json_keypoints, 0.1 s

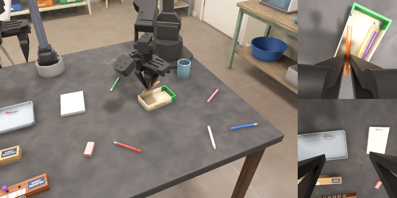R 235 -62 181, -3 3 -100, -3 100 3, 66. L 318 298 60, 1 0 -100, 87 49 1, 6. Camera 904 111 513, -74 24 -63, 32 95 -2
{"right": {"points": [238.3, -65.6, 301.2, 236.0, -104.9, 179.9, 233.5, -18.9, 182.7]}, "left": {"points": [317.6, 298.0, 179.8, 329.4, 304.6, 59.9, 307.0, 292.0, 59.7]}}

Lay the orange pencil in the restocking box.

{"right": {"points": [238.4, -65.5, 301.0, 236.0, -104.8, 179.7, 233.5, -18.9, 182.4]}, "left": {"points": [313.7, 318.6, 174.0, 323.9, 321.1, 54.1, 304.5, 315.9, 54.0]}}
